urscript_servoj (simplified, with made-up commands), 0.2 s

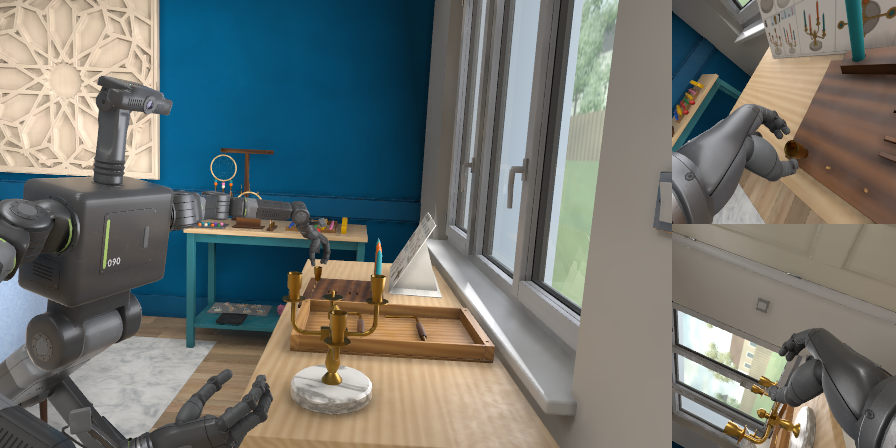R joints 64 59 -87 74 -129 -57 -51, 583 -278 169, 11 90 41, 99 -15 5, 50, tips 15 14 125, 24 79 125, 6 79 125, -10 40 66, -21 39 59. L joints 107 111 -102 68 67 -54 38, 212 849 87, 0 0 -100, -31 -95 0, 41, tips 14 -18 125, 23 -74 125, 7 -75 125, -10 -40 66, -22 -39 59. Torso joints 195. Base. Camera 939 -850 499, -36 92 -14, 93 37 5
right: servoj([1.1192, 1.0295, -1.5219, 1.2983, -2.2446, -0.9902, -0.8957])
right: rq_move(122)
right: set_thumb([0.015, 0.014, 0.125])
right: set_index([0.024, 0.079, 0.125])
right: set_middle([0.006, 0.079, 0.125])
right: set_ring([-0.010, 0.040, 0.066])
right: set_little([-0.021, 0.039, 0.059])
left: servoj([1.8672, 1.9348, -1.7825, 1.1945, 1.1651, -0.9415, 0.6612])
left: rq_move(146)
left: set_thumb([0.014, -0.018, 0.125])
left: set_index([0.023, -0.074, 0.125])
left: set_middle([0.007, -0.075, 0.125])
left: set_ring([-0.010, -0.040, 0.066])
left: set_little([-0.022, -0.039, 0.059])
set_torso([0.195])
set_base([0.000, 0.000, 0.0000])

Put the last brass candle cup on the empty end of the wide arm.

right: set_ring([-0.010, 0.041, 0.065])
left: servoj([1.8657, 1.9302, -1.8366, 1.1878, 1.1739, -0.8935, 0.6831])
left: rq_move(185)
left: set_thumb([0.015, -0.028, 0.125])
left: set_index([0.023, -0.065, 0.125])
left: set_middle([0.007, -0.065, 0.125])
left: set_little([-0.021, -0.039, 0.059])
set_base([0.000, 0.000, -0.0003])
